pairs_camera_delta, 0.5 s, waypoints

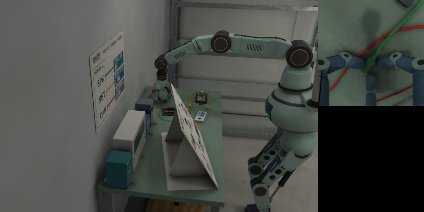R 13 -28 1861, -2 87 49, -100 -2 1, 26, tips 0 -21 132, 18 10 133, -18 10 133. Base. Camera 797, 1 -90 -44

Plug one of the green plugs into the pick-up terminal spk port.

position x=-1 y=+8 z=-14 rotation rx=-0.3 ry=-0.2 rz=+0.7 grip=+1 thumb thumb_x=+0 thumb_y=+0 thumb_z=-1 index index_x=+0 index_y=+0 index_z=+0 middle middle_x=+0 middle_y=+0 middle_z=+0 | base forward=+0 left=+0 turn_left=+0.0
